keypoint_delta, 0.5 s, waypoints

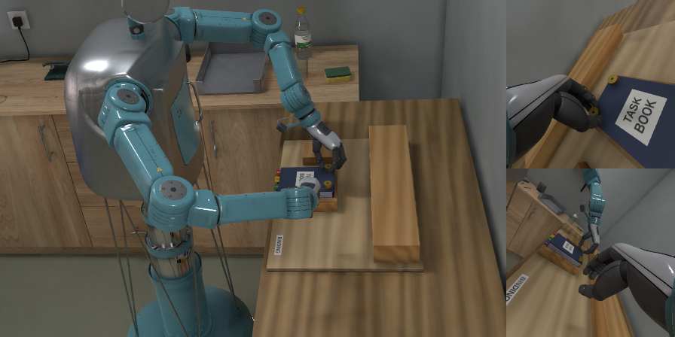R 33 1137 1406, 11 94 33, 29 -34 89, 21, tips 15 29 125, 24 64 126, 6 65 125. L 97 1205 1674, -1 100 0, -84 -1 54, 17, tips 17 -30 124, 24 -60 125, 7 -63 125. Base. Camera 2138, -6 58 81, 99 10 0

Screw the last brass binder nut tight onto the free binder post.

R501501500498501495501498503t499500500i500500500m500500500 L500500500492500455512500545t499505500i500492500m500495500 B500500500
